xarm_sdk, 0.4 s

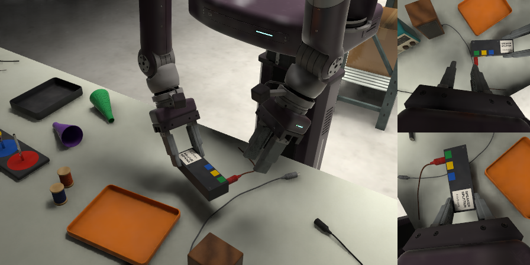R 370 50 76, 9 50 -86, 98 -21 -2, 49. L 341 216 147, 45 -17 -88, -43 -90 -4, 36. Camera 831 551 644, -57 -57 -59, -71 71 -1
right.set_servo_cartesian([370.3, 50.1, 76.0, -178.8, -30.7, 77.1])
right.set_gripper_position(445)
left.set_servo_cartesian([340.7, 215.7, 147.4, -177.4, -28.6, -26.6])
left.set_gripper_position(324)

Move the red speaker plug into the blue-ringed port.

right.set_servo_cartesian([350.8, 88.3, 108.8, -177.2, -31.9, 64.0])
right.set_gripper_position(355)
left.set_servo_cartesian([344.7, 213.9, 140.5, -177.0, -28.7, -26.8])
